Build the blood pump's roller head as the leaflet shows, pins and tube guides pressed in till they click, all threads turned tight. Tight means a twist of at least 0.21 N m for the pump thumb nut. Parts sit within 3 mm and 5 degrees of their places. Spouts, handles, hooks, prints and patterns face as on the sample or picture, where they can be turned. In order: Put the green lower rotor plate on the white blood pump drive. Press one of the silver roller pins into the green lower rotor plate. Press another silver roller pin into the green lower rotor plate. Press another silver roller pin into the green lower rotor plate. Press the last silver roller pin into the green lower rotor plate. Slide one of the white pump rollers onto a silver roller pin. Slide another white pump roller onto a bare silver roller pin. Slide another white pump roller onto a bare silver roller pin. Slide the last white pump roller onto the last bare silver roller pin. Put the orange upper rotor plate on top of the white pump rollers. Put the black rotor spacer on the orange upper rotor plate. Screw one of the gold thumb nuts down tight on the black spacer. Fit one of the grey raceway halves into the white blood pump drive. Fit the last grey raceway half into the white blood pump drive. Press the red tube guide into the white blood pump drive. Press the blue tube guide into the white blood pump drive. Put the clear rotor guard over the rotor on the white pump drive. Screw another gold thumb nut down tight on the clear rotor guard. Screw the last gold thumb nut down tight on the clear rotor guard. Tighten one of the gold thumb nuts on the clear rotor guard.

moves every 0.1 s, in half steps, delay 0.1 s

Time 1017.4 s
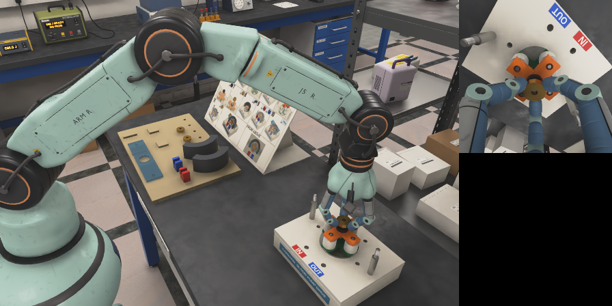C536 R560640383501600500453500588023t500480646i517509646m484510646e479545383

R500502500500608500500
R501502499501608501500
R500500497501612501500
R499500499500612500500i487491493m512489493
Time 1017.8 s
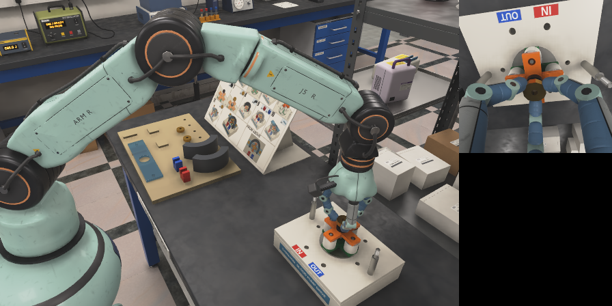C536 R560640383500600500532500595023t500480646i517509646m484510646e479545383

R499502499500610500500
R499500499500608500500
R499500499500612500500
R499500499500612500500
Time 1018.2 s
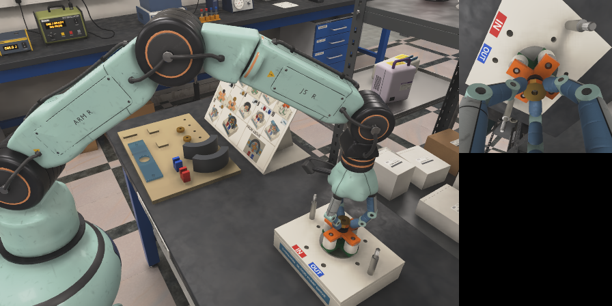C536 R560640382500600500592500540023t500480646i517509646m483510646e479545383

R499500499500612500500
R497500500500610500500
R497500500501610499500
R499500501501610499500
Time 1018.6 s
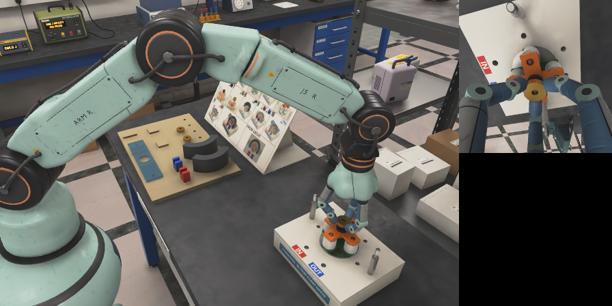C536 R560640382501600500591499458023t500480646i517509646m483510646e479545383

R499500501500608500500
R499500501500612500500
R499500501500610500500
R499500501500612500500
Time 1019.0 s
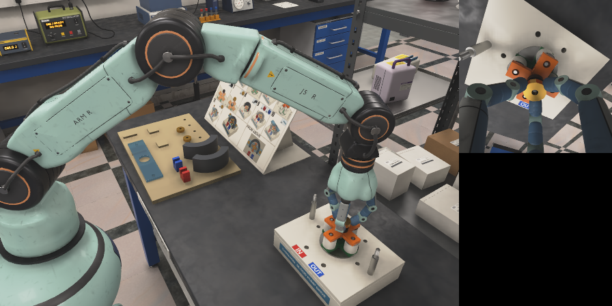C536 R560640382500600500530500405023t500480646i517509646m483510646e479545383

R499500501501610499500
R500500503501610499500
R500500503500612500500
R500500503500608500500
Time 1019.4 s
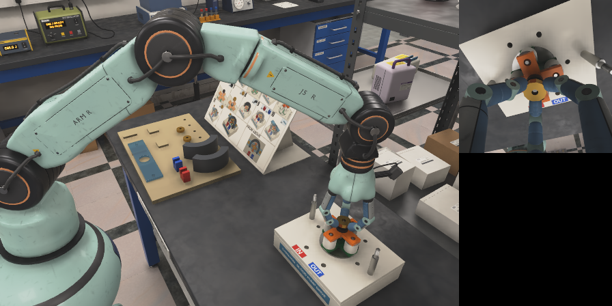C536 R560640382500600500449500414023t500480646i517509646m483510646e479545383

R500500503500608500500t500509496i490492495m509492495
R501500501500608500500t500503499i496497499m503497499
R501500501500596500500t500499500i501501500m499501500
R501500501500516500500t500497500i502502500m497501500
